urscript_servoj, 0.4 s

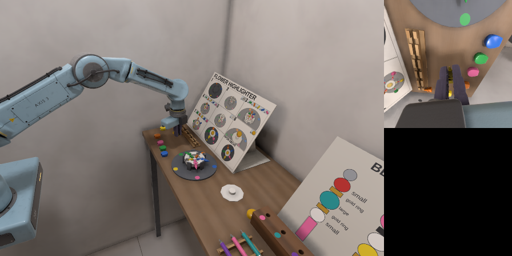R joints -14 60 -8 59 -12 70 57, 726 118 70, 3 -1 -100, -94 -35 -2, 8. Torso joints 502. Base. Camera 403 -667 596, 38 77 -51, 90 -43 3
servoj([-0.2464, 1.0454, -0.1481, 1.0356, -0.2093, 1.2240, 0.9907])
rq_move(228)
set_torso([0.502])
set_base([0.000, 0.000, 0.0000])

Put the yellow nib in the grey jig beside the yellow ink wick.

servoj([-0.2479, 1.0167, -0.3341, 1.1392, -0.0271, 1.2447, 1.5649])
rq_move(236)
